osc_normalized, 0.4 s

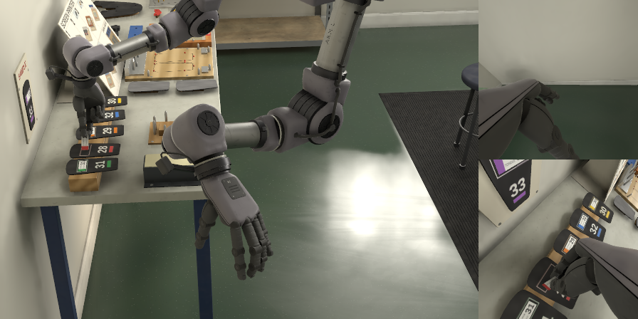R 371 -457 93, 27 46 -84, -43 -72 -54, 0, tips 15 40 124, 21 53 125, 5 52 125, -12 41 60, -27 39 55. L 463 377 258, 19 7 -98, 18 -98 -4, 96, tips 15 12 123, 26 -105 124, 5 -106 125, -16 -106 122, -40 -102 103. Base. Camera 980 1209 1040, -47 -71 -52, -83 56 -1

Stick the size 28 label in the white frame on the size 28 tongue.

[0.013, 0.004, -0.011, -0.004, -0.004, 0.028, 1.00, 0.000, 0.000, 0.000, 0.000, 0.000, 0.000, 0.000, 0.000, 0.000, 0.000, 0.000, 0.000, 0.000, 0.000, 0.000, 0.000, 0.000, 0.000, 0.000, 0.000, 0.000, -1.00, 0.000, 0.000, 0.000, 0.000, 0.000, 0.000, 0.000, 0.000, 0.000, 0.000, 0.000, 0.000, 0.000, 0.000, 0.000, 0.000, 0.000, 0.000]
